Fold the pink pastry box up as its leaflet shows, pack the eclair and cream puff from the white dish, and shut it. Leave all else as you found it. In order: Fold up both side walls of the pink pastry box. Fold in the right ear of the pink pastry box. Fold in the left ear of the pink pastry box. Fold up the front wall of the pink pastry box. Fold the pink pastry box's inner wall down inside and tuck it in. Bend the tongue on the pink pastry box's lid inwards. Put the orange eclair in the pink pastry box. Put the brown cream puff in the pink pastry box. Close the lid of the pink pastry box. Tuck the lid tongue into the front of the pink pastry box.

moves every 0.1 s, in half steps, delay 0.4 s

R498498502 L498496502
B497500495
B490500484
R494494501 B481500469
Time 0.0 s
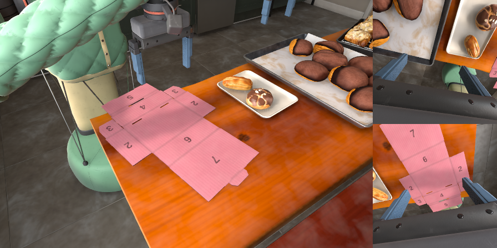C543 R491579371500600500418500442110e383570325 L579582462500600500418500442110e571580575

B472501454
B465502442
B461502435
B457502430
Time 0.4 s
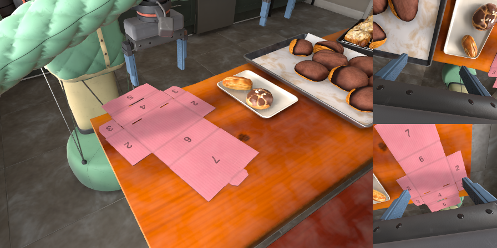C543 R482579369499600500415499447110e372570328 L574583455499600500415500447110e572580570

B458502432
L500500500 B461501435
B467501444
B474501456
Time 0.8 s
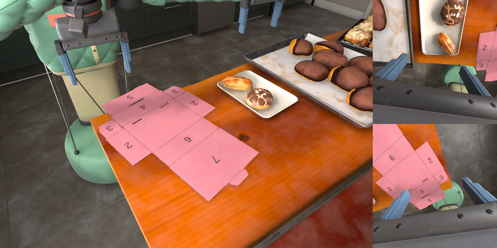C543 R441579369500600500406500466110e330570349 L550582433500600500406500466110e573580548

B482500470
B491499485
hold
hold
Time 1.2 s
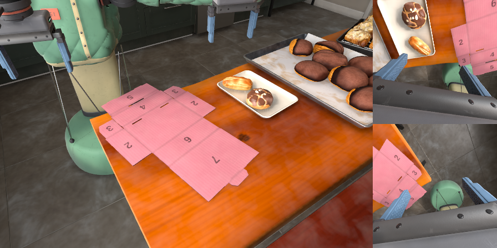C543 R415579373500600500402500479110e298570372 L532582421500600500402500479110e570580528

hold
hold
R518506500500494498497e513478499 L490504500500494500497 B500500500
R545520491500486498492e521452498 L483516492500486502492
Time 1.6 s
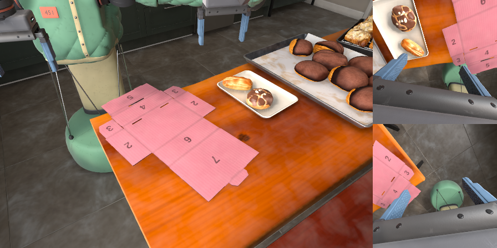C543 R410579373500600500402500482110e293570377 L528583418500600500402500482110e569580525

R567530484500478498500e541434499 L479528485498478502500
R584538481501474496494e560436498 L476534480498474502494
R590540480501472496500e577470496 L474536480497472503500
R591542478501470496495e585508494 L469536481497470503495
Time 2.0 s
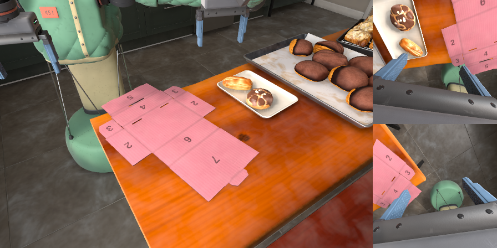C543 R415581372500600501403501477102e294564377 L526584418499600500403499477102e569580525

R591542478501470494500 L469534481497472503500
R592544479501470494494 L470534479497472503494
R592544481501472496500 L472536480498470502500
R590540482499472496497 L473536482500472502497
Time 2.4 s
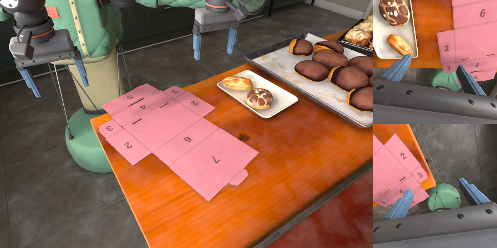C543 R436592367502600502411503455091e308556376 L520594413497600498411497455091e568584522

R579534484499476496500 L475528484497476503500
R564530487499480496500 L478522487498480502500
R545520491499484496500 L483516492498486502500
R530512494500490498500 L489510496500490502500
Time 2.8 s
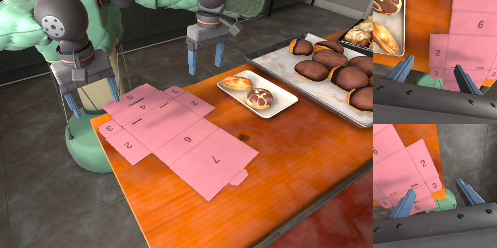C543 R454600363503600504421505439082e327562376 L515601408496600497421495439082e567588518

R515504497500494498500 L494502499
L496498499500498500497
R498498502 L496496501498500500497
L498496502
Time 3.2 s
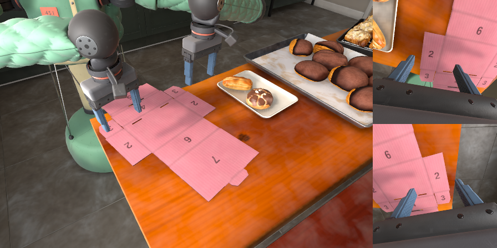C543 R465606360505600505429507430082e338565377 L512606406495600495429493430082e567590516

L500496502500500500500
hold
hold
hold
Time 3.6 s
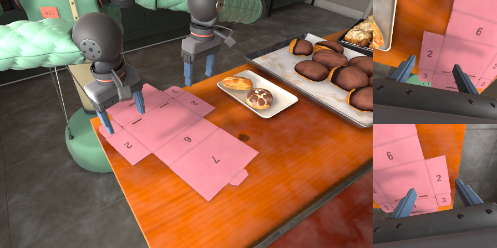C543 R466606360505600505429507430082e338565377 L512606406495600495429493430079e567590517

hold
R497494503 L496494501
L495492503
R495494503
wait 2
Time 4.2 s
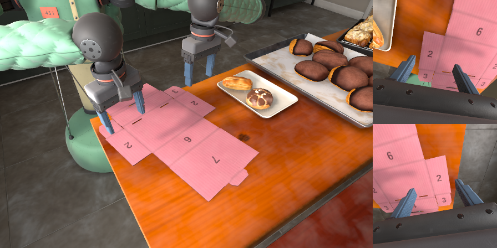C543 R466606360505600505429507430082e338565377 L512606406495600495429493430079e567590516

hold
R502526498 L502526498
R507556495 L505554495
R508570493 L508568493
R508564491 L508566491
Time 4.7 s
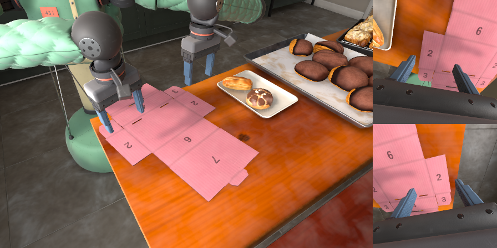C543 R465606360505600505429507430082e338565377 L512606406495600495429493430079e567590516

R508564493 L508564493
R506562493 L507562495
R503548497 L504548499
R500532500 L500532500
